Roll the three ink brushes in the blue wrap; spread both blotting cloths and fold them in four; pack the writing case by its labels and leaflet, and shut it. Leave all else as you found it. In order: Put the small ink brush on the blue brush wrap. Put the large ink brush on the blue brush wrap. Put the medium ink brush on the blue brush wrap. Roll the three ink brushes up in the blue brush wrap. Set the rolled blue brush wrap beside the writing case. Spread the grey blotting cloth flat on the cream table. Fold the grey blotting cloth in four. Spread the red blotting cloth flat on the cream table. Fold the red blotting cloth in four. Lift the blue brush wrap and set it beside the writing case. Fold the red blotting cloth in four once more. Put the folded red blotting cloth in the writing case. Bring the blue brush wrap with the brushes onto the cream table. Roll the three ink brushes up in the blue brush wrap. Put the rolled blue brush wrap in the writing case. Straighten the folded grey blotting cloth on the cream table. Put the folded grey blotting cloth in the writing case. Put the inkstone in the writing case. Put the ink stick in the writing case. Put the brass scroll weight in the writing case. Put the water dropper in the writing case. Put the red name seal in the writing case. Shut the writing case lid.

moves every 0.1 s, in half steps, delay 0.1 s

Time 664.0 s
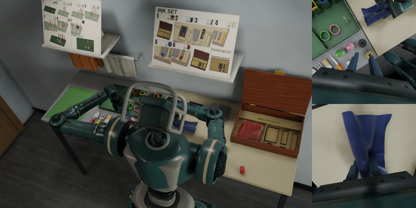C548 R468878532500600500541500591030e523806483 L409836530524597504536495407031e335782484

hold
hold
hold
R500500500500500500497
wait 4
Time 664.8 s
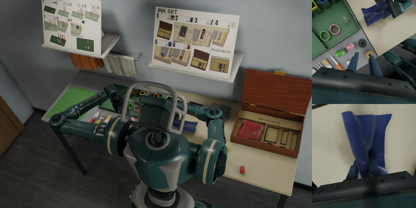C548 R468878532500600500541500591030e523806483 L409836530524597504536495407031e335782484

hold
hold
hold
hold
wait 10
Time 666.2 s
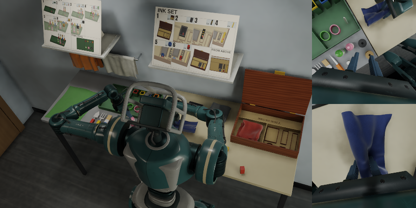C548 R468878532500600500541500591030e523806483 L409836530524597504536495407031e335782484

hold
hold
hold
hold
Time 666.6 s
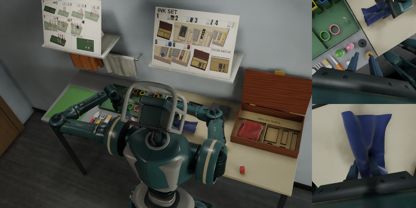C548 R468878532500600500541500591030e523806483 L409836530524597504536495407031e335782484

hold
hold
hold
hold
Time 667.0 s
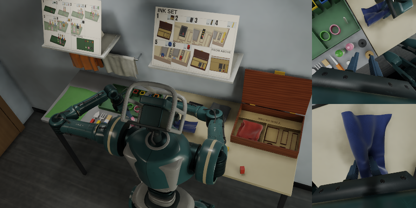C548 R468878532500600500541500591030e523806483 L409836530524597504536495407031e335782484

hold
hold
hold
hold
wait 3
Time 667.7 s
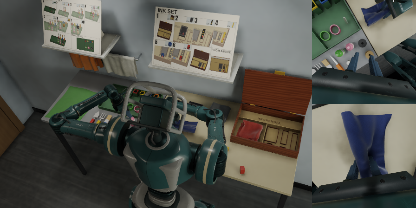C548 R468878532500600500541500591030e523806483 L409836530524597504536495407031e335782484

hold
hold
hold
hold
